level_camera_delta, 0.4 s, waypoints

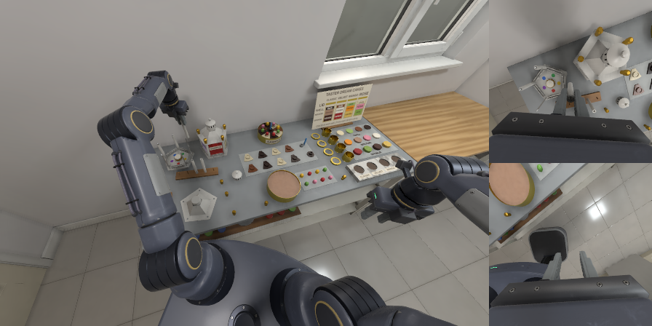R 379 474 171, 0 100 0, 97 0 -24, 35. L -311 516 662, 3 99 16, 99 -1 -16, 13. Base. Head 14 52. Camera 788, 0 79 62, 100 0 0

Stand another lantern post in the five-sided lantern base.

R500500500500500500500 L475516522501494501496 B500500500
